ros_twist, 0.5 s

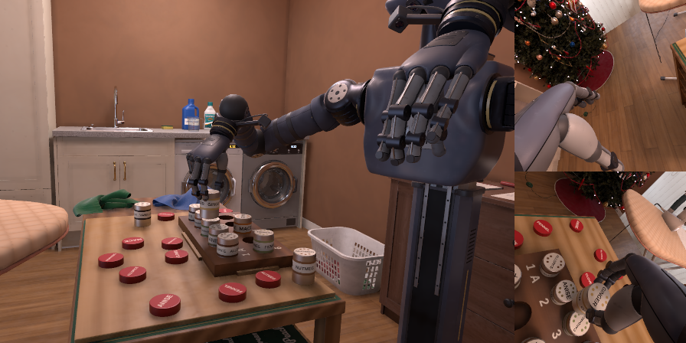R 489 -279 147, 1 -1 -100, 95 32 1, 36, tips 15 20 124, 23 72 125, 4 71 125, -10 42 57, -22 41 51. L 545 225 302, 0 0 -100, -100 0 0, 96, tips 15 12 123, 21 -106 124, 4 -106 125, -13 -107 122, -28 -104 102. Base. Camera 956 428 334, -64 -75 -16, -76 65 4

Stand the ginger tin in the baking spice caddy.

right_twist: {linear: {x: -0.136, y: 0.102, z: -0.040}, angular: {x: 0.01, y: 0.00, z: 0.12}}
right_gripper: {position: 0.021}
right_thumb: {thumb_x: 0.000, thumb_y: 0.000, thumb_z: 0.000}
right_index: {index_x: 0.000, index_y: 0.000, index_z: 0.000}
right_middle: {middle_x: 0.000, middle_y: 0.000, middle_z: 0.000}
right_ring: {ring_x: -0.002, ring_y: 0.001, ring_z: -0.001}
right_little: {little_x: -0.001, little_y: 0.002, little_z: -0.001}
left_twist: {linear: {x: 0.000, y: 0.000, z: 0.000}, angular: {x: 0.00, y: 0.00, z: 0.00}}
left_gripper: {position: 0.096}
left_thumb: {thumb_x: 0.000, thumb_y: 0.000, thumb_z: 0.000}
left_index: {index_x: 0.000, index_y: 0.000, index_z: 0.000}
left_middle: {middle_x: 0.000, middle_y: 0.000, middle_z: 0.000}
left_ring: {ring_x: 0.000, ring_y: 0.000, ring_z: 0.000}
left_little: {little_x: 0.000, little_y: 0.000, little_z: 0.000}
cmd_vel: {linear: {x: 0.000, y: 0.000}, angular: {z: 0.000}}
